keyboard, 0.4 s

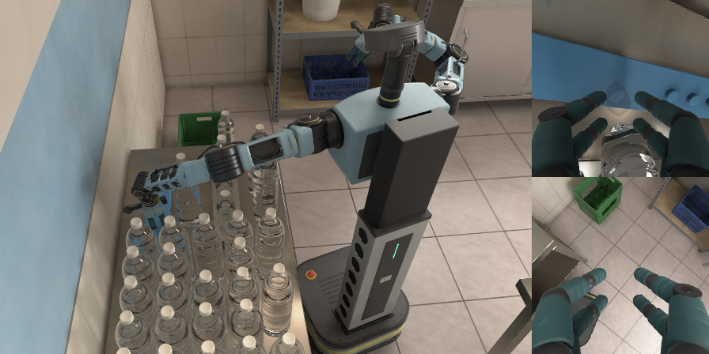R 358 1008 1596, -23 91 36, 69 -11 72, 31, tips 19 -23 131, 19 23 131, -19 23 131, -19 -24 131. L -355 1304 1041, 1 98 19, -34 -18 92, 31, tips 18 24 131, 19 -24 131, -19 -24 131, -19 24 131. Base. Camera 1371, 1 72 69, 100 -1 0

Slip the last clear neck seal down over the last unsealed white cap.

L> f18 w1
